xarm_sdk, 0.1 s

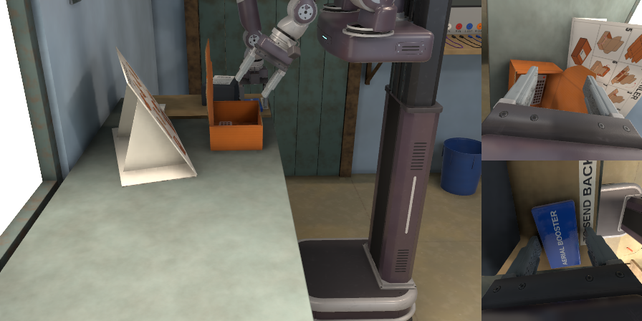R 345 -175 31, -1 0 -100, -100 -8 1, 72. L 361 226 212, 55 7 -83, 82 12 56, 75. Base. Camera 402 1476 574, -1 -91 -42, -100 1 -1
right.set_servo_cartesian([344.9, -174.8, 31.2, 179.3, 0.3, -85.2])
right.set_gripper_position(654)
left.set_servo_cartesian([361.5, 226.2, 212.2, 146.1, 0.2, 97.9])
left.set_gripper_position(676)
base.move(0.0, 0.0, 0.0)

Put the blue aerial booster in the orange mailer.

right.set_servo_cartesian([345.5, -175.4, 29.3, 179.4, 0.3, -85.2])
left.set_servo_cartesian([361.8, 226.1, 212.1, 146.1, 0.2, 97.9])
